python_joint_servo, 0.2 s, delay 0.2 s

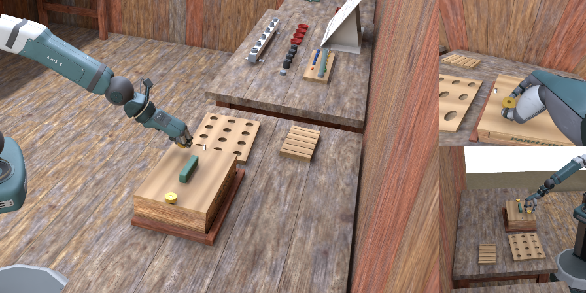R joints 24 5 116 11 41, 581 -191 118, 42 24 -87, 57 -82 5, 13, tips 15 27 124, 15 65 125, 6 44 63. Torso joints 469. Base. Camera 197 -1298 858, 35 77 -54, 92 -38 6
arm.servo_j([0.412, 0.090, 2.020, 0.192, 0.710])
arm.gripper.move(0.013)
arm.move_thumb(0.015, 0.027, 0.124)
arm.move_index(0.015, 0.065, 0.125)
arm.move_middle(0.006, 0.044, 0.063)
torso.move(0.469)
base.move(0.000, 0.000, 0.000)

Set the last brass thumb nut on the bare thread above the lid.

arm.servo_j([0.412, 0.101, 2.034, 0.167, 0.710])
arm.gripper.move(0.000)
arm.move_thumb(0.016, 0.035, 0.123)
arm.move_index(0.016, 0.056, 0.123)
